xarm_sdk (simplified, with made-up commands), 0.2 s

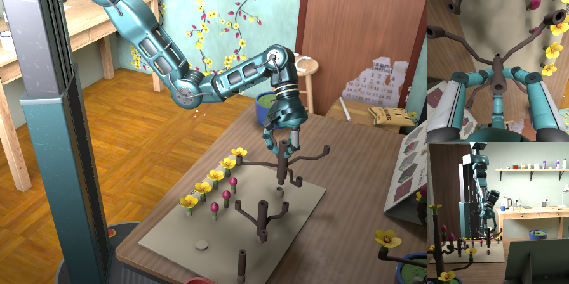R 514 -219 168, 0 0 -100, -26 97 0, 20, tips 0 -17 151, 16 9 151, -17 10 151. Base. Camera 248 -1156 824, 7 83 -55, 100 -8 0
arm.set_servo_cartesian([514.0, -219.3, 168.1, -179.8, 0.1, -165.1])
arm.set_gripper_position(114)
arm.move_thumb(0.0, -17.2, 150.6)
arm.move_index(15.9, 9.2, 151.4)
arm.move_middle(-16.5, 9.5, 151.0)
base.move(0.0, 0.0, 0.0)

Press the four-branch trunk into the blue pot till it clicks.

arm.set_servo_cartesian([516.7, -199.6, 197.0, -179.8, 0.1, -160.6])
arm.set_gripper_position(189)
arm.move_thumb(0.0, 16.6, 125.8)
arm.move_index(-25.1, -14.8, 110.5)
arm.move_middle(24.7, -14.3, 110.9)
